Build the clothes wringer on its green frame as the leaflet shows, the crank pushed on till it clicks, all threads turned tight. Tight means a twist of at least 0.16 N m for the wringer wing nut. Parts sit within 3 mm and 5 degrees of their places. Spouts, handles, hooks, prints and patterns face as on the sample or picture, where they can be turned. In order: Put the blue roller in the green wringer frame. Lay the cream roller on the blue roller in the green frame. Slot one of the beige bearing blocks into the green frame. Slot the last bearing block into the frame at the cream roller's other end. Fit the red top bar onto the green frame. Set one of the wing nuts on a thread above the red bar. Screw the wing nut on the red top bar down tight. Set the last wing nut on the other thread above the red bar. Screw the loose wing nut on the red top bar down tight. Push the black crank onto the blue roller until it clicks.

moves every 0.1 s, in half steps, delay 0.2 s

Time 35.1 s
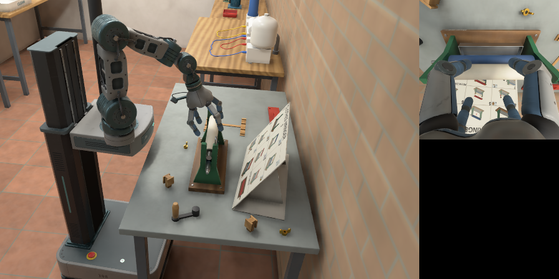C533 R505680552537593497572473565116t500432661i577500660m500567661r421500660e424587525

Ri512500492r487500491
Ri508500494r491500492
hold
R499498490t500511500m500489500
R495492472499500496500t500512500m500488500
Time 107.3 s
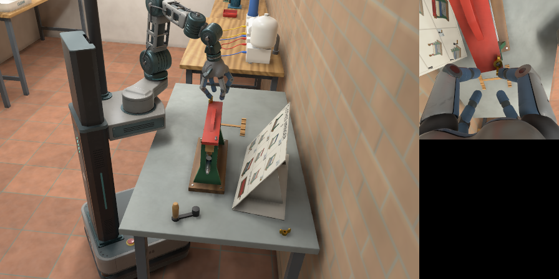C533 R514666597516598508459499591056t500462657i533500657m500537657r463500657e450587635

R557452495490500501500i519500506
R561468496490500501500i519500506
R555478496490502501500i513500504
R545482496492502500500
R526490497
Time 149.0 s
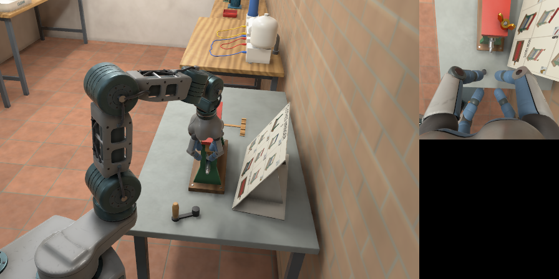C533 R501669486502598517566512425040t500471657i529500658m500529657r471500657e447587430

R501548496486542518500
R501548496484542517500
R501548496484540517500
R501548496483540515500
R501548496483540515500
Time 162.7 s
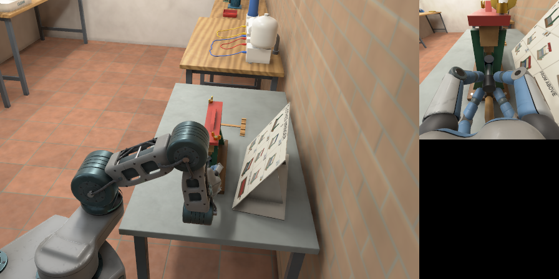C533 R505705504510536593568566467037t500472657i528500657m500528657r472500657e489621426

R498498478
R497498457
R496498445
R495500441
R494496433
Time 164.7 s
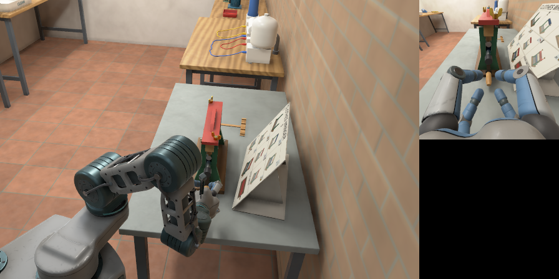C533 R502700473510536593568566467042t500470657i530500657m500530657r470500657e482615401

hold
hold
hold
hold
hold
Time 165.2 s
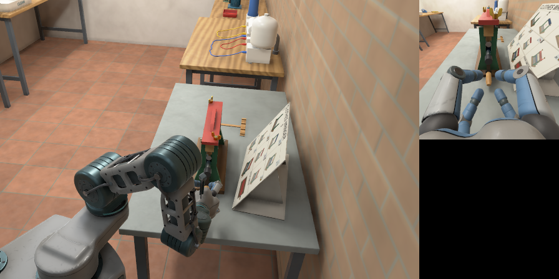C533 R502700473510536593568566467042t500470657i530500657m500530657r470500657e482615401

done
